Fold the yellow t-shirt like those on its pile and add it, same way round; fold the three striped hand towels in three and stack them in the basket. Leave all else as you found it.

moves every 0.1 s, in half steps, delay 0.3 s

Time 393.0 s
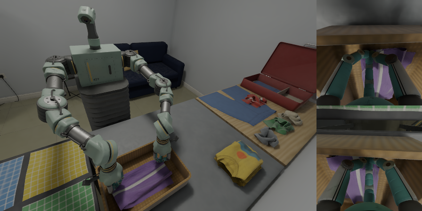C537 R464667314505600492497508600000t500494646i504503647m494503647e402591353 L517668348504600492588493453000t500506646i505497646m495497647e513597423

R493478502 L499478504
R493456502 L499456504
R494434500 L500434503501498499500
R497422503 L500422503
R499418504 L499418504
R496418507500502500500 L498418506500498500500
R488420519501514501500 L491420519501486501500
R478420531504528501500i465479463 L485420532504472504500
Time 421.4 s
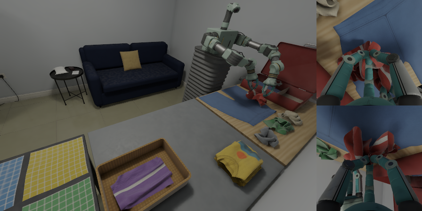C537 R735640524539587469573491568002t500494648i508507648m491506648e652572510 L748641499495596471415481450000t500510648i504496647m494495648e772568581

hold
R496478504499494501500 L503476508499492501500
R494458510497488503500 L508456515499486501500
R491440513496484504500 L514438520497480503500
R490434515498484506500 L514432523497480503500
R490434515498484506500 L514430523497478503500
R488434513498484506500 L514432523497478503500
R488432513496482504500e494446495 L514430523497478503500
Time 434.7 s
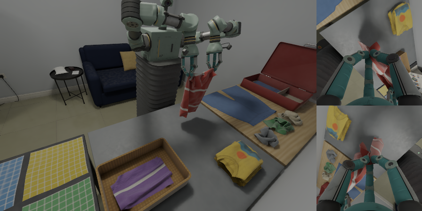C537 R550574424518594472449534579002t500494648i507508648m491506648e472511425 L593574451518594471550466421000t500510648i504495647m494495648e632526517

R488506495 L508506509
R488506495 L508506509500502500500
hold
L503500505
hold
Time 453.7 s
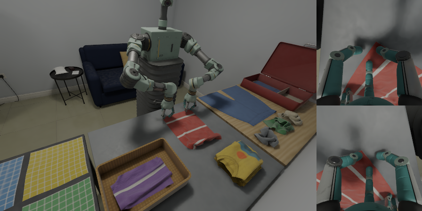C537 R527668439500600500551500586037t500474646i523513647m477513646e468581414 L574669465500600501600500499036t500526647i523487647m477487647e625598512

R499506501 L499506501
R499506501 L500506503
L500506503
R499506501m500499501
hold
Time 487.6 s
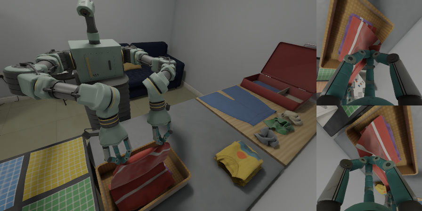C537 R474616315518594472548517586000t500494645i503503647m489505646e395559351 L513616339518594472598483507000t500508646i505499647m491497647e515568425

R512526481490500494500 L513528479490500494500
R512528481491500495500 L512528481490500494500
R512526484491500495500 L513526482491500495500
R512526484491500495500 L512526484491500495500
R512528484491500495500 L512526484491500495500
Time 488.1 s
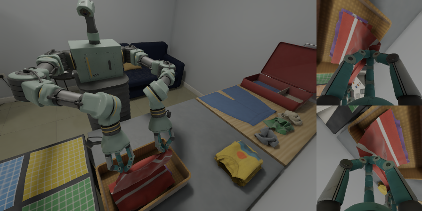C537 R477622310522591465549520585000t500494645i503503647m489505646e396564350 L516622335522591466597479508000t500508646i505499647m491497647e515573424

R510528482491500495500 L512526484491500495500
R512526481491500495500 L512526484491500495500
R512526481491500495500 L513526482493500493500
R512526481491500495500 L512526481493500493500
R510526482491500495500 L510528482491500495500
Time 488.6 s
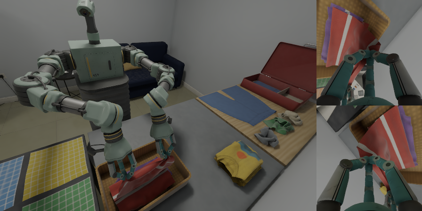C537 R480627307525589461550523584000t500494645i503503647m489505646e397568350 L518627331525589461597477509000t500508646i505499647m491497647e515578424

R510528482491500495500 L512528484491500495500
R512526484491500495500 L512526484491500495500
R512526484494500495500 L512526484493500496500e482518487
R510526482493500496500 L513526482493500496500e481514486
R510526482491500495500 L513526482491500495500
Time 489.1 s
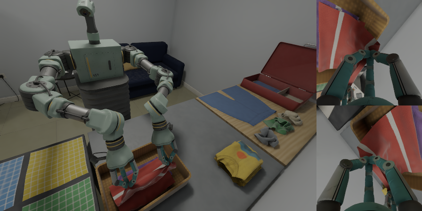C537 R483633302528585456550526582000t500494645i503503647m489505646e399573351 L521633326528585456596474510000t500508646i505499647m491497647e513583423

R509526484491500495500 L512524484
R506518490 L506518490494500495500
hold
R500502500
hold
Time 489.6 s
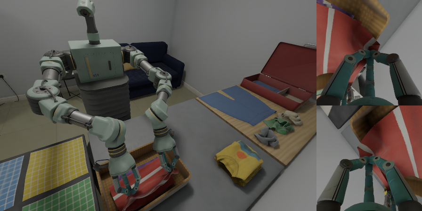C537 R485638298530582452551529581000t500494645i503503647m490505646e401579352 L523638322530582452595472512000t500508646i505499647m491497647e511586422

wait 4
R499496501
hold
hold
R499496501
hold
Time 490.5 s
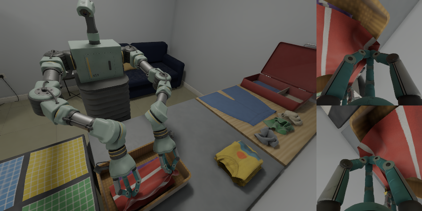C537 R486639298531582451551529581000t500494645i503503647m490505646e402580352 L524639322531582451595471512000t500508646i505499647m491497647e511587421

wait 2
R494498510506500502500 L494498510504500504500
R487498518510500506500 L490498518510500506500
R483498525515500508500 L486498522515500510500
R480498528515500510500 L483498525516500512500
R480498528518500510500 L483500528516500512500
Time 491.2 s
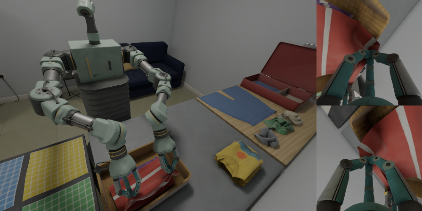C537 R486639298530582452551528581000t500494645i503503647m490505646e402580352 L524639322531582452595471512000t500508646i505499647m491497647e511587421

R480500528518500510500 L483500528516500512500
R483502528518500510500 L485502526515500510500
R485506526515500510500 L485506526515500510500
R486508525513500509500 L484508524513500509500
R484510524512500508500 L484510524513500509500
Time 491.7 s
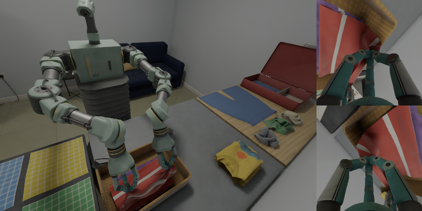C537 R482640302525589461550523584000t500494645i503503647m489505646e402578352 L521640327525589461597477509000t500508646i505499647m491497647e510585421

R484510524512500508500 L484510524513500506500
R484512524512500508500 L484512524513500506500
R484512524512500508500 L484512524512500508500
R484512524512500508500 L486512522512500508500
R486512522512500508500 L486512525512500508500
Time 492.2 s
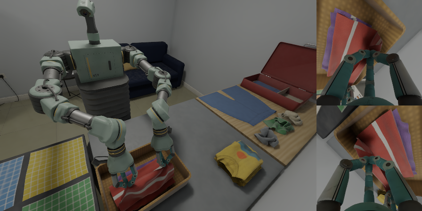C537 R480642307520593469548518586000t500494645i503503647m489505646e403578352 L518642331519593469598482507000t500508646i505499647m491497647e510584420

R486512522512500508500 L484512524512500508500
R486514522512500508500 L487514523512500508500
R484516524512500508500 L487516523512500508500
R486518522512500508500 L486518522512500508500
R486520522512500508500 L486518522512500508500
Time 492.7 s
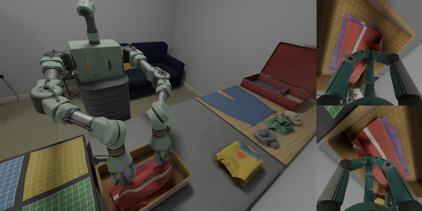C537 R477645311515596477548514587000t500494645i503503647m489505646e404578353 L515645335515596477599486506000t500508646i505499647m491497647e509584420

R486520522512500508500 L486520522512500508500
R486520522512500508500 L487520523510500506500
R486520522510500506500 L487520523510500506500
R486520522510500506500 L486520522510500506500
R488520519510500506500 L488520519510500506500
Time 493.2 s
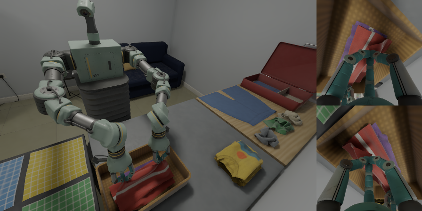C537 R475649314511598484547510588000t500494645i503503647m489505646e405580353 L513649338510598483599491505000t500508646i505499647m491497647e508586419

R490520515509500505500 L490522518510500506500
R491522513509500505500 L492522515509500505500
R492522512506500505500 L494522513507500504500
R491522513506500505500 L494522513507500504500
R492520512506500505500 L494520513507500504500
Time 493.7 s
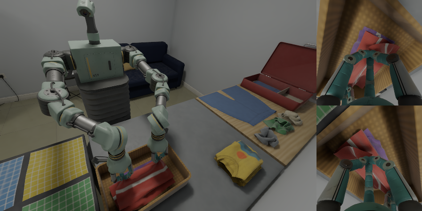C537 R473654318506599491547505588000t500494645i503503647m489505646e406582354 L511654342505599491600495505000t500508646i505499647m491497647e506587418

R492514509 L494514510
hold
hold
hold
hold
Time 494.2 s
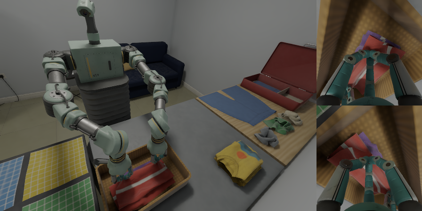C537 R472658319503600495546503589000t500494645i503503647m489505646e409585356 L510658343503600495600498504000t500508646i505499647m491497647e503590417

hold
hold
L499496507
R496498504
hold
hold
R496496504 L498496506
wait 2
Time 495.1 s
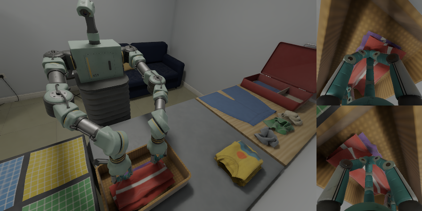C537 R472659319503600495546503589000t500494645i503503647m489505646e409585356 L510658343503600496600498504000t500508646i505499647m491497647e503590417

hold
R496500504 L498500506
R496504504501500501500 L498504506501500501500
R497508503 L498508506
R497510503 L496510504
R497510503501500501500 L499510504501500501500
R497508503501502501500 L498508506
R496508504 L498508506501500501500
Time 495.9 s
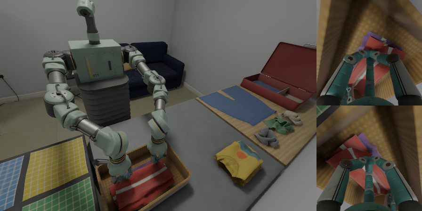C537 R472659319502600496546503589000t500494645i503503647m489505646e409586356 L510659344502600496600498504000t500508646i505499647m491497647e503590416

R496508504501500501500 L498508506
R496508504501500501500 L498508506503500500500
R496508504 L498510506
R495508503501500501500 L498510506503500500500
R495510503501500501500 L496510507501500501500
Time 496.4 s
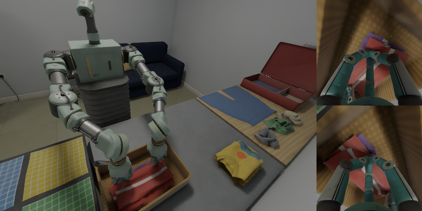C537 R472662319502600497547502588000t500494645i503503647m489505646e411588358 L510662344501600497600499504000t500508646i505499647m491497647e501591415

R495510503 L496508507501500501500
R496510504501500501500 L496508507501500501500
R496508504501500501500 L498508506501500501500
R496506504 L496508507
R495506506501500501500 L498506509
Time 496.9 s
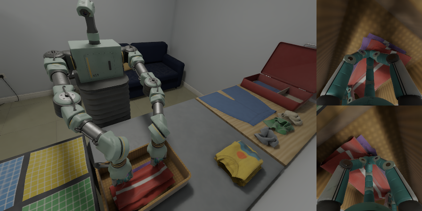C537 R472664319501600498547501588000t500494645i503503647m489505646e414589360 L510664343501600499600499504000t500508646i505499647m491497647e497593413

hold
hold
R495494506 L498494509
hold
hold
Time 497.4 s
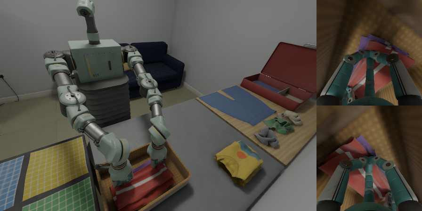C537 R472666319500600499547500588000t500494645i503503647m489505646e417591363 L510666343500600500600500504000t500508646i505499647m491497647e493594411

R493496507
hold
hold
hold
R492498506t500523483i469481468m533482471 Lt500475482i467518468m535517469
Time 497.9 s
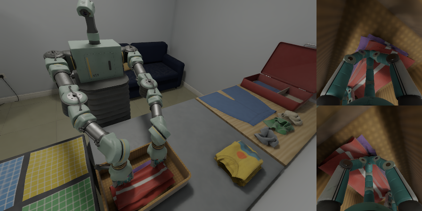C537 R472665319500600500547500588000t500494645i503503647m489505646e418591363 L510666343500600500600500504000t500508646i505499647m491497647e492593411

R489498506t500509493i485490485m519490486 L498496511t500489491i483508484m520509485
R488498505t500490500i508504497m499502497 Lt500508499i506495497m498496497
R485496505t500481502i518510500m489508500 L498496514t500517501i517489500m488490500
R485496502t500480502i520512501m488509501 L498496514t500518502i520487502m486489501
R485496502t500482502 L500496516
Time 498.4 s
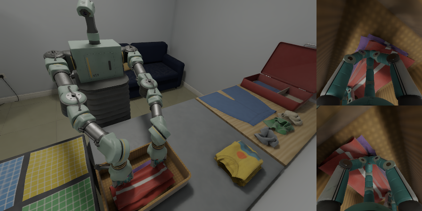C537 R472665319500600500547500588000t500493645i504502646m489505646e418591363 L510666343500600500600500504000t500509645i505499646m491497646e492593411

R486496504t500491501i506504501m495503501 Lt500504500i507496501m494497501
R486496504t500500501i501500501 L501496514i501499500m499500500
R486496504t500507498i493496498m507495497 L499496513
R486496501t500518493i480489490m520488490 L499496513t500494498i493504497m507504497
R487498502t500526487i470483480m531482480 L499498513t500489496i487508494m513507494
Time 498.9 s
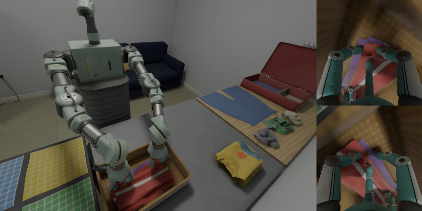C537 R470666318500600500547500588038t500471647i523513646m478513646e414591360 L511666344500600500600500504037t500526646i523487647m478487647e496594413

R487498502t500518492i479488487m521488487 L499498513t500487495i484509492m516509492
R486500504t500505499i494497498m508496497 L499500513t500492498i490506496m510506496
R486500504t500498502i500503503m503500501 L499500513t500499500i498501500m502501500
R487498502t500497503i503505504m500501502 Lt500511505i513492507m486492507
R490498502t500496503i503505504m499501502 L499500510i515491507m484491507
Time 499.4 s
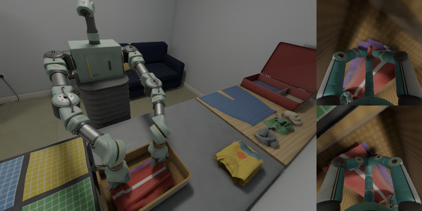C537 R468666317500600500547500588002t500489640i507501638m492503639e412590359 L511666345500600500600500504009t500515642i510494641m490494641e499594415

R493498505i503504504m499501503 L499500507t500509503i511493505m488493505
Rt500498502i503503503m498501502 Li504497501m496497501
Rt500498501i503502502m498502502 Lt500503501m499499500
Rt500498501 Lt500503501
Rt500498501i502501501m498501501 Lt500504501
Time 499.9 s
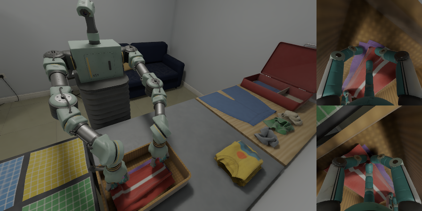C537 R467666317500600500547500588009t500485644i511506644m490505644e410590358 L511667346500600500600500504033t500523646i522487647m478488647e500594416

Ri502501501m498501501
Ri502501501
Rt500499501m498501501
Ri502501501 Lt500503501
Rt500499501
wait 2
Rt500498501m499501501
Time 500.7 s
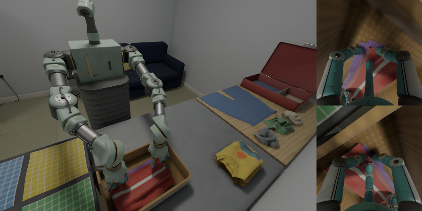C537 R467666317500600500547500588016t500483646i514509646m487507645e410590358 L511667346500600500600500504033t500525646i521487647m479488646e500594415

Rt500496501i504502501m496503501
R495496503t500492501i507504501m492505501 Lm498499501
Rt500491501i508505501m490506501
Rt500492500 Lm498498501
Rt500494500i504502500
Rt500498500
Lt500504502
Rt500501500
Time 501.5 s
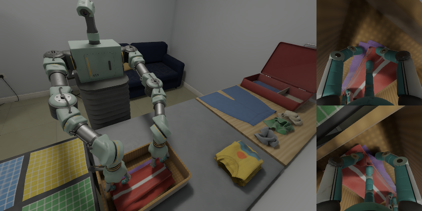C537 R467666317500600500547500588035t500474647i522513647m478513647e410590358 L511667346500600500600500504034t500525646i521487647m478488647e500594415

R496498504
R496500504 Lt500503501
R495502503
R495502503
R495502503 Lm499499500
R493502505
Lt500502500m500499500
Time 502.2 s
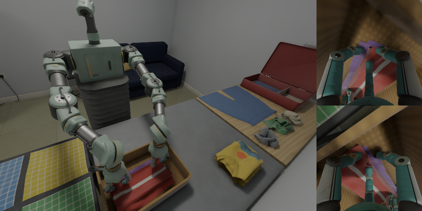C537 R466666317500600500547500588039t500473647i524514647m476514647e410591358 L511667346500600500600500504035t500526647i521487647m478487647e500594415

hold
Rm500499500
hold
Rm501499499
Lm500500501
Lt500501501
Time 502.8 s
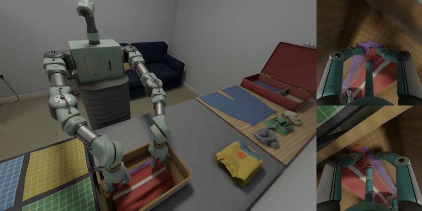C537 R466667317500600499547500588038t500473647i524514647m477514646e410591357 L511667346500600500600500504034t500526647i521487647m478487647e500594415

hold
R496490504 L498488506t500503501i502499500m498499500
R496468504501500499500m500499500 L498466506501500501500t500504500
R496446504 L498444506
R496430504 L496430507t500501500i501500500
R495426506m500500501 L495426509t500499500
R495428509 L495428509t500498500
R495428506m500501500 L498430509
R496430507 L498430509
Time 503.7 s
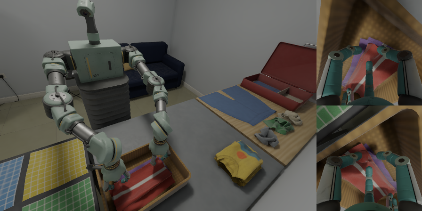C537 R466660317501600500547500588038t500473647i524514647m477513646e408587356 L511660346500600500600500504039t500529647i523486647m476486647e502591416

R491432510 L497434513
R480438520 L493436529
R466442529 L490442545
R456446538 L488446556
R453448541 L487448563
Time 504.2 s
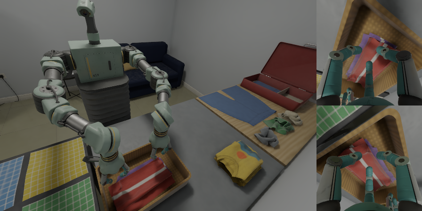C537 R466647317501600500547500588038t500473647i524514647m477514646e405579353 L511647347500600500600500504038t500527647i523487647m476486647e506583418

R452450543 L488448564
R453450541501500501500 L488448564
R450450541 L488450564
R451448540 L488450562
R451448540 L487450563
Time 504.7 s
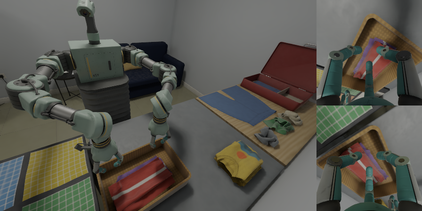C537 R458638324501600500547500588038t500473647i524514647m477514646e392571348 L509637357500600500600500504038t500527647i523487647m476486647e518577426

R451448540 L488448562
R453450541 L488448562
R457454537 L489454555
R471468527 L492468539
hold
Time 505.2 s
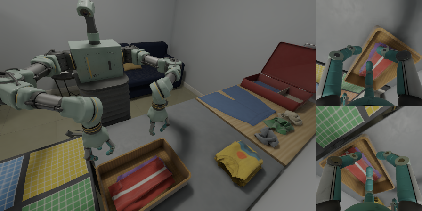C537 R449628331500600500547500588038t500473647i524514647m477514646e381564346 L507628368500600500600500504038t500527647i523487647m476486647e526572436

hold
hold
hold
hold
L497496503
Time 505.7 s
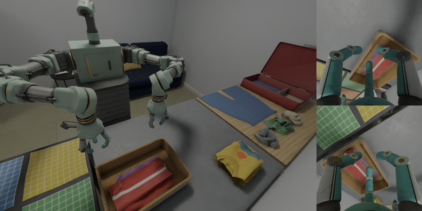C537 R445624335500600500547500588038t500473647i524514647m477514646e375561345 L506624374500600500600500504038t500527647i523487647m476486647e529569441

hold
R501496501 L499496501
hold
hold
R499498501 L499498501
hold
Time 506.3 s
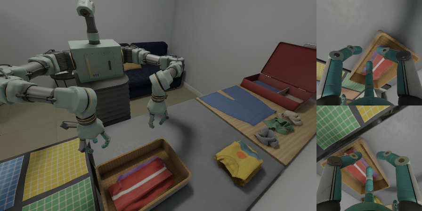C537 R445624335500600501547499588038t500473647i524514647m477514646e375561345 L506623374500600500600500504038t500527647i523487647m476486647e529569441

hold
R491496510500484500500t500494500i505503500m495503500 L497496513500516500500t500506500i505497500m495497500
R486494519500470500500 L494494524500530500500
R479492527500456500500 L494494534500544500500
R476492530499450499500 L492492539499550499500
R475492531499448499500 L491492540499552499500
R476494530500448500500 L490492539500552500500
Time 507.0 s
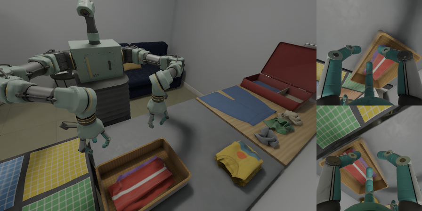C537 R444624335500600501542499591045t500469647i526515647m474515646e374560345 L506623375500600500600500499046t500531647i526485647m473485647e530568441

R476494530500448500500 L491494540500552500500
R475494528500448500500 L492494539500552500500
R476492530500448500500 L492494539500552500500
R474492530500448500500 L492492539500552500500
R475492531500448500500 L491492540500552500500
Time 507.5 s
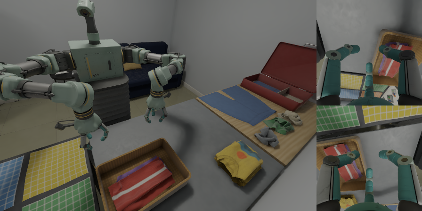C537 R440623341500600500510500600050t500467647i528516647m472517646e369559345 L504622382500600500594500466050t500533647i528484647m471483647e533566446

R476492530500448500500 L491492540500552500500
R476492530500448500500 L491492540500552500500
R478492528500452500500 L491494537500550500500
R481494521500464500500 L495494527500536500500
L495496517500522500500
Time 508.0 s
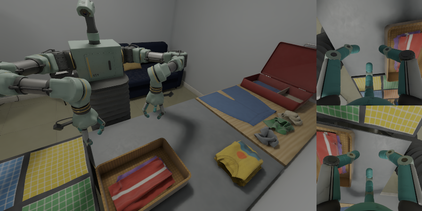C537 R435622346500600500476500597050t500467647i528516647m472517646e365557345 L503622389500600500577500436050t500533647i528484647m471483647e535564452

hold
R497498503
hold
hold
B500499500
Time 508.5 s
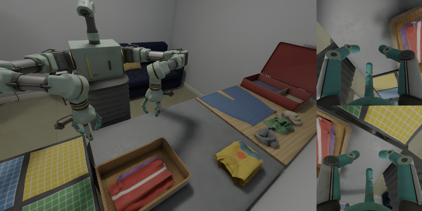C537 R433621349500600500454500589050t500467647i528516647m472517646e362555346 L502621393500600500561500420050t500533647i528484647m471483647e537563455

B500496500
B500491500
B500486500
B500481500
B499476500
B499471500
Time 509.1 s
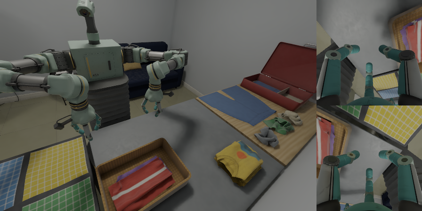C537 R432621349500600500454500589050t500467647i528516647m472517646e361555345 L502621393500600500560500420050t500533647i528484647m471483647e536563454

B499466500
B500461499
B499457499
B499453500
B499449500
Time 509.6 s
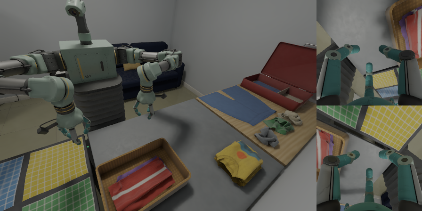C537 R423621343500600500454500589050t500467647i528516647m472517646e350555338 L492621387500600500560500420050t500533647i528484647m471483647e525563448

B500445500
B499442499
B499439500
L497498500 B499435499
B499432500
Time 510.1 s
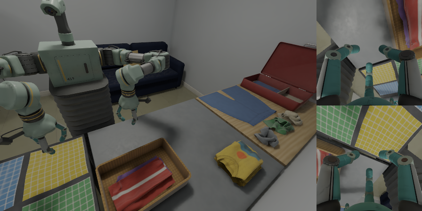C537 R403621332500600500455500589050t500467647i528516647m472517646e330555326 L473621376500600500560500420050t500533647i528484647m471483647e505563435

B498430499
B498428500
B499426499
B499424500
B499422499
